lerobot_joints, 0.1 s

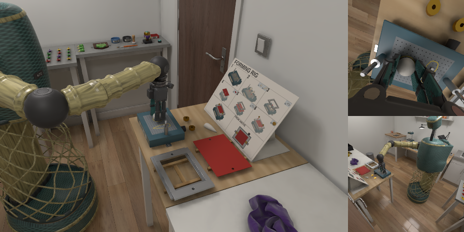R joints 89 24 87 92 91 90 30, 758 25 67, -5 -4 -100, 62 -78 0, 40. Torso joints 638. Base. Camera 1048 -917 706, -18 81 -55, 98 22 0
{"j1.pos": 89.2, "j2.pos": 23.8, "j3.pos": 86.8, "j4.pos": 92.3, "j5.pos": 91.0, "j6.pos": 89.7, "j7.pos": 29.8, "grip.pos": 36, "t1.pos": 638.4, "forward.pos": 0.0, "left.pos": 0.0, "turn_left.pos": 0.0}

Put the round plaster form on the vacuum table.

{"j1.pos": 89.1, "j2.pos": 23.9, "j3.pos": 86.6, "j4.pos": 92.2, "j5.pos": 91.4, "j6.pos": 89.4, "j7.pos": 15.9, "grip.pos": 27, "t1.pos": 638.1, "forward.pos": -0.1, "left.pos": 0.0, "turn_left.pos": 0.0}
